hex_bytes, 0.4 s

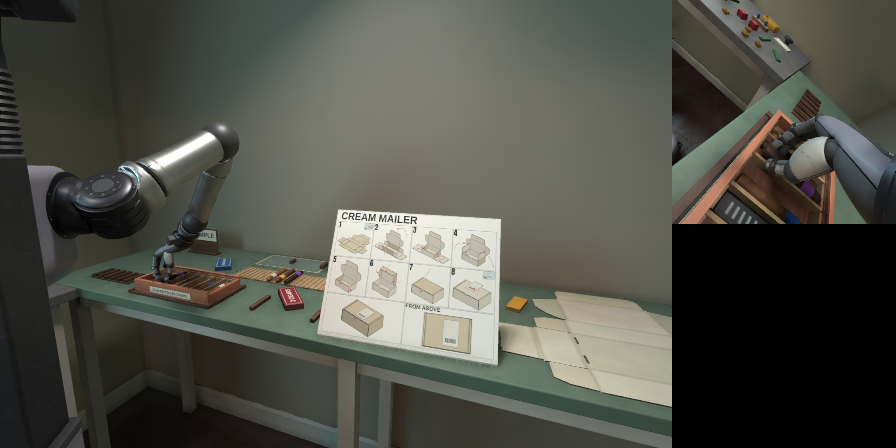R -514 367 987, -7 98 -17, -93 0 36, 14, tips 13 26 105, 20 52 106, 6 52 106, -9 35 49. Base. Camera 411, 0 20 98, 100 -1 0

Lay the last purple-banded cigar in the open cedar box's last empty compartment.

800800800800800800BAE8027DA80380183B80180182C8038007FD828800800800
